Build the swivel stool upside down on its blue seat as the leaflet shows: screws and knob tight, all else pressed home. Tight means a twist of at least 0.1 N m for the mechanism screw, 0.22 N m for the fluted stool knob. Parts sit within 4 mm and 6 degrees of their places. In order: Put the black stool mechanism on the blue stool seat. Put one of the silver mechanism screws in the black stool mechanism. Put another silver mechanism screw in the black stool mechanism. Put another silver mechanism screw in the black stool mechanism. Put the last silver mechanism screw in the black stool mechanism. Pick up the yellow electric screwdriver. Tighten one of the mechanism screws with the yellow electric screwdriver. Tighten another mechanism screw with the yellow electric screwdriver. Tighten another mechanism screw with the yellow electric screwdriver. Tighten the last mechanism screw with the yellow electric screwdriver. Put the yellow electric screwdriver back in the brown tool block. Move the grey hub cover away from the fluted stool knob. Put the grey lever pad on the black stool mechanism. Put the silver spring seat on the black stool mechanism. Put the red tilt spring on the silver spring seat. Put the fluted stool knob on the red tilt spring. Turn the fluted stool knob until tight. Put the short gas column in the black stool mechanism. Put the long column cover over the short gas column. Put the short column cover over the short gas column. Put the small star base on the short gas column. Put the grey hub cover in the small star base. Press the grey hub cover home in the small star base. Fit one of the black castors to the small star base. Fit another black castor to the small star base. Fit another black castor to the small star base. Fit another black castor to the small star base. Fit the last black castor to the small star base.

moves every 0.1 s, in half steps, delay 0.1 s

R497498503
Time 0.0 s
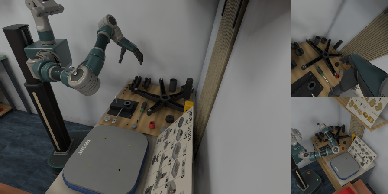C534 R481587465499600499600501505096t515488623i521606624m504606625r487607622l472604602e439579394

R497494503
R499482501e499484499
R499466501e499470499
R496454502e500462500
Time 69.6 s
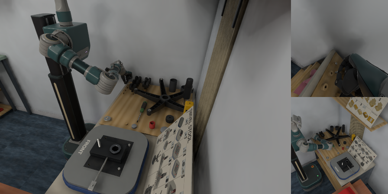C534 R467662538524597494526500597000t518536606i519556608m506544564r490541558l478540553e451603435

R521434468499512501500
R530428452500518500500
R535428437501522501500
R533432427501524501500
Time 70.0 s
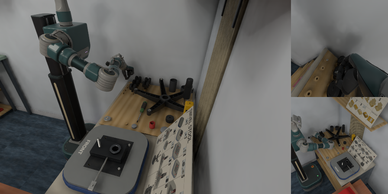C534 R472649531522597492534500594000t518536606i519556608m506544564r490541558l478540553e452596429

R528442415501526501500
R517454406501526501500e466464421
R504470399500526500500e454472419
R494484396500526500500e442482418
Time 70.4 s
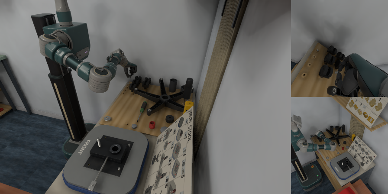C534 R477636512520598490551499586000t518536606i519556608m506544564r490541558l478540553e447588414

R488496393501524501500
R485498393501524501500
R484500395499524501500
R484500395499524501500
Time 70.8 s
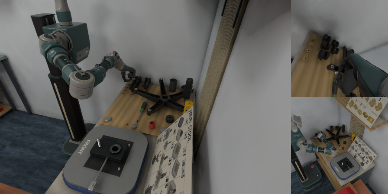C534 R475634489517598488566498575000t518536606i519556608m506544564r490541558l478540553e432585396

R485500393501524501500e403476435
R485498393501524501500e399472442
R485498393501524501500e397470451
R484500395500524500500
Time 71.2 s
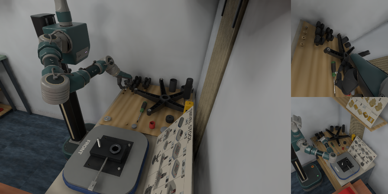C534 R473634469514598486577498564000t518536606i519555608m506544564r490541558l478540553e412581382

R485500393499524501500
R485498393500524503500
R485498393501524501500
R484500392501524501500
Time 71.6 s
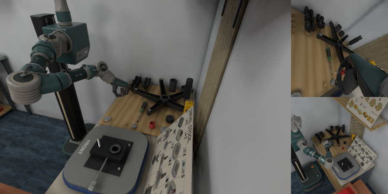C534 R469634442510598484588498547000t517536606i519555608m506544564r490541558l478540553e390575375

R484500392500524500500
R485498393500524500500
R485498393500524500500
R484498392501524501500
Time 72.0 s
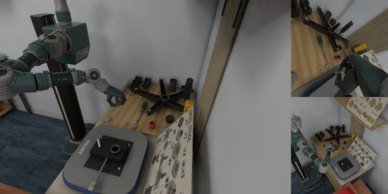C534 R466634419507598484595498531000t517536606i519555608m506544564r490542558l478540553e372570375

R484498392501524501500
R485498393500524500500
R484498395500524500500t501504498r499501499l500501499
R481500395501524501500
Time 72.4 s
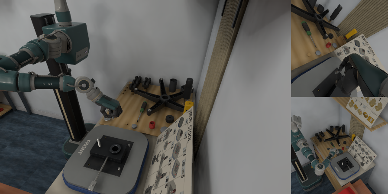C534 R462634395503599484599499513000t517536606i519555608m506544564r490541558l478540553e360566376

R476504395501524501500
R467514398499524501500
R455526409500526500500e469494507
R443536420500526500500e466496508
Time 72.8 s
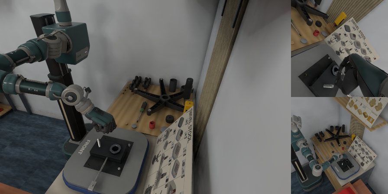C534 R457636372499599485600500496000t518536606i519555608m506544564r490542557l478541552e354563378

R435544431500524500500
R437552441501522501500
R452562460500516503500
R473566479499508501500
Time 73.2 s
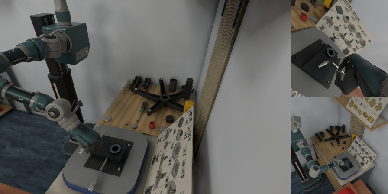C534 R446644358497599486598500480000t518536606i519555608m506544564r490542557l478541552e348562380

R490558493
R497542500
R499522501
hold
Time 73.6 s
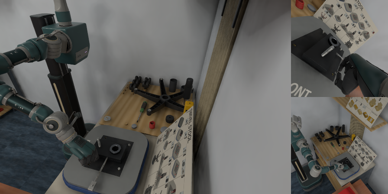C534 R441657353495599486597501475000t518536606i519555608m506544564r490542557l478541552e352563379

hold
hold
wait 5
R497502503501500499500
R497506503
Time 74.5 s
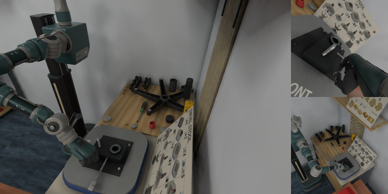C534 R441658353495599486597501475000t518536606i519555608m506544564r490542557l478541552e352564378

R495508503
R495508503
R495506503500502500500
R497504503
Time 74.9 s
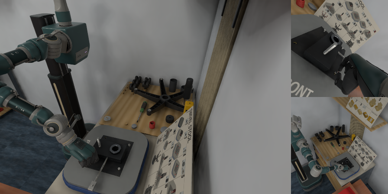C534 R440660353496599487597501475000t518536606i519555608m506544564r490542557l478541552e352564378

R499504504
R500504503
R499504501
hold
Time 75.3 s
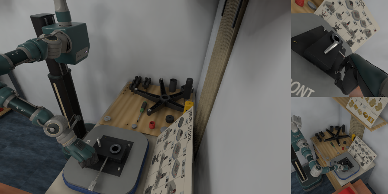C534 R440661353496599487596501474000t518536606i519555608m506544564r490542557l478541552e353564378

R500498503
R500498503
hold
Ri500498499
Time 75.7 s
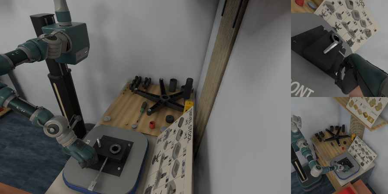C534 R440661353496599487597501474000t518538604i520553606m506544564r490542557l478541552e353564378

hold
hold
R499492504t499502500i500499500
R499484504
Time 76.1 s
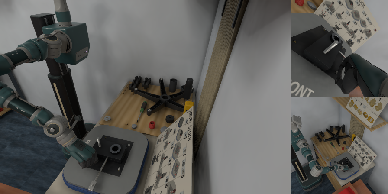C534 R440661353496599487597501474000t518539604i519552606m506544564r490542557l478541552e353564378

Rt499502502i500499502m500499510r500498509l501498508
Rt500503502i500499501
R499498501t500503501
Rt500501499i500497498l500500501
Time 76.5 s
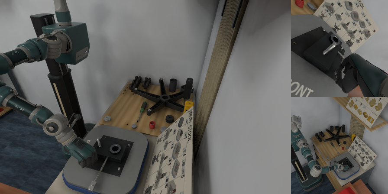C534 R440659353496599487597501474000t517540607i519552608m507543573r490540565l479539559e352564378

Rt501503497i501495497m500500498r500500498l500500498
Rm500500497r500500497
Rm500500497l501500497
Rm500500497r500500497
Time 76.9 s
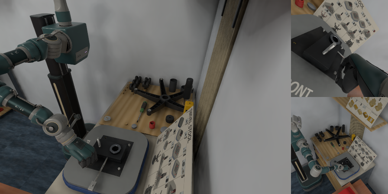C534 R440659353496599487597501474000t518540606i519551608m507543571r490540563l479539557e352563378

Rm500500497r500500497l501501498
Rm500500497l500500498
Rr500500498l500500498
Rt500502499i500499499m499500500r501500500l501500500
Rt500498500i499504500m500500504r500500503l500500502
Rt500495500i499507500m500500505r500500504
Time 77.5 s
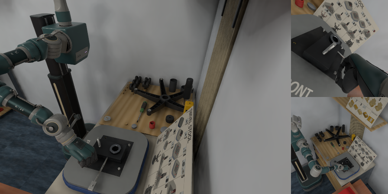C534 R440659353496599487597501474000t518540606i519551608m506543567r490540560l479540554e352563378

Ri499507500m500501504r500499503
Rm500500502r500500502l500500502
R499494504m500500502r500500502
R500474506l500500502
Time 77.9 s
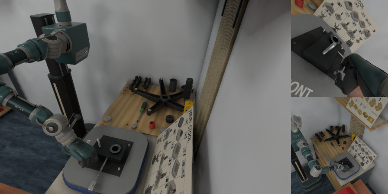C534 R440659353496599487597501474000t518536606i518558608m506544572r490539564l478540557e352563378

R505450510499498499500
R514430526499492499500
R525420544500488500500l501500501
R538424563500482500500
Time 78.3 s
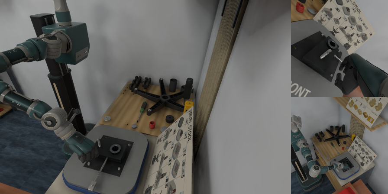C534 R441652354496599486597500475001t518535606i518559608m507543574r490540566l478540559e348561380

R544438577499478499500
R546454589499476499500
R545466597497476500500
R541478601499476499500
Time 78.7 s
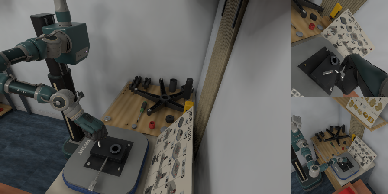C534 R449638368499599485599499488001t518535606i518560608m507543574r490540566l479540559e349561380

R538488604499476499500
R534496606500476500500
R533500607500476500500
R533502607499476499500
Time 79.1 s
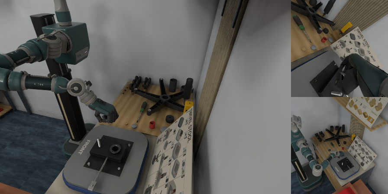C534 R459633392502599484600499509001t518535606i518560608m507543574r490540566l479540559e357564377

R533500607499476499500
R533500607499478499500
R533500607499478499500e578522494
R533500607499476499500
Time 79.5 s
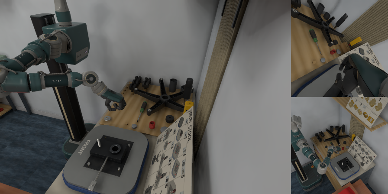C534 R466634411506599484597498524001t518535606i518560608m507543574r490540566l479540559e370570375

R534498606499476499500
R531500606499476499500
R531500606499476499500
R527502608499478499500
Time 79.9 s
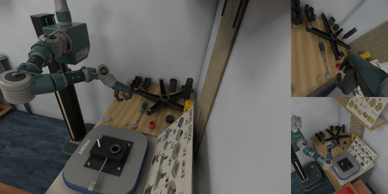C534 R474634436509598484591498542001t518535606i518560608m507543574r490540566l479540559e390576375

R524504608499478499500e595520531
R519506611499476499500
R515510610499474499500
R506516610499476499500
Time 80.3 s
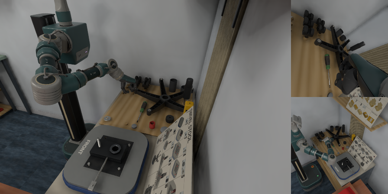C534 R480634456512598484584498555001t518535606i518560608m507543574r490540566l479540559e411581382

R499518609499476499500
R491520610499476499500e571526555
R488522607499476499500e567524560
R485524607499476499500e562528566
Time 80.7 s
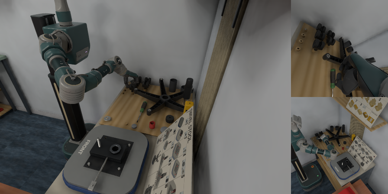C534 R481638479515598486572499569001t518535606i518560608m507543574r490540566l479540559e428587394

R479528607499476499500e555532568
R478528606499476499500e551532572
R476528605499476499500e545530575
R476528605499478499500e543526578
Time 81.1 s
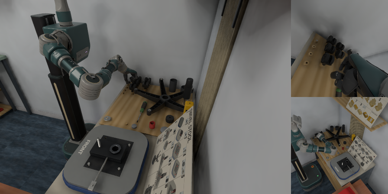C534 R477644505519597488557499582001t518535606i518560608m507543574r490540566l479540559e441593409

R476528605499478499500
R479528605499476499500
R479528605499476499500
R478530603501478499500
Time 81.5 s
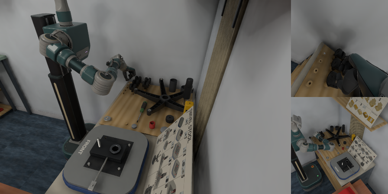C534 R473650527521597490542500591001t518535606i518560608m507543574r490540566l479540559e450599427

R477532598501478499500
R483544573499482499500e508516563
R490554547499488499500e498520544
R494556522e490526520
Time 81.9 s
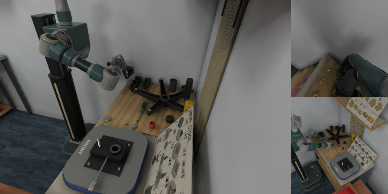C534 R469658547523597492527501596001t518535606i518560608m507543574r490540566l479540559e453603444

R495546506e488524505
R497526500e493514499
hold
hold
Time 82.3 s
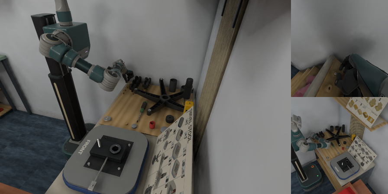C534 R468667549524597493525501597001t518535606i518560608m507543574r490540566l479540559e451608447

hold
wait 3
R503510500501500501500
R506520500
R504524498
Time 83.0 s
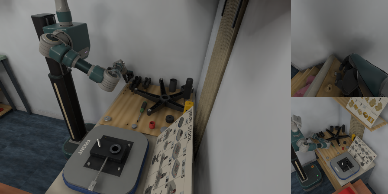C534 R469668549524597494525500597001t518535606i518560608m507543574r490540566l479540559e451608447

R503520500
R500512500
hold
hold
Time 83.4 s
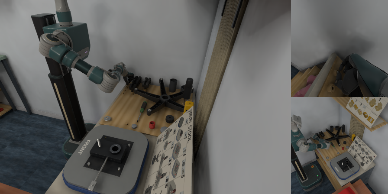C534 R469672549523597494525500597001t518535606i518560608m507543574r490540566l479540559e450610447

hold
Rt500503500i501496500
Rt500504500i501495500
hold
Rt500500499i500499499
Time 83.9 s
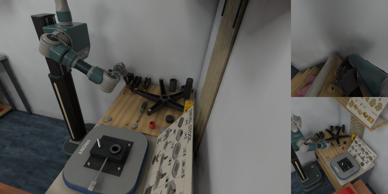C534 R469672549523597494525500597000t518536607i519557608m507543574r490540566l479540559e450610447

Rt500502498i500498498m500500497r500501498l500500498
Rr500500497
Rt500502499m500500497r500500497l500500497
Rm500500497r500500497
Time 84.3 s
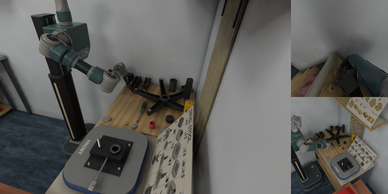C534 R469672549523597494525500597000t517536606i519557607m507543571r490540563l479540558e450610447

Rl500500498
Rr500501498
hold
hold
hold
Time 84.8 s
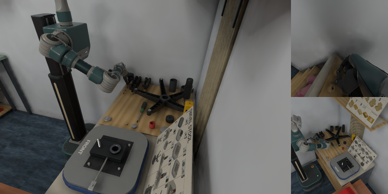C534 R469672549523597494525500597000t517536606i519557607m507543569r490541561l479540555e450610447

hold
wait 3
R499488501
R499476501
R499470501
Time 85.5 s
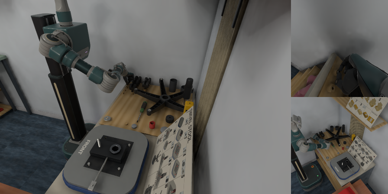C534 R469671549523597494525500597000t517536606i519557607m507543569r490541560l479540555e450610447

R497472500
R499470499
R500466497500502500500
R501460487500504500500
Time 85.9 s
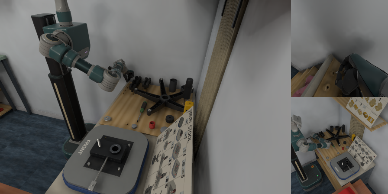C534 R469665549523597494525500597000t517536606i519557607m507543569r490541560l479540555e452607446

R501456472500508500500e507476471
R507458444501516501500e498478448
R508466419501522501500e486486426
R504478399501526501500e474494412
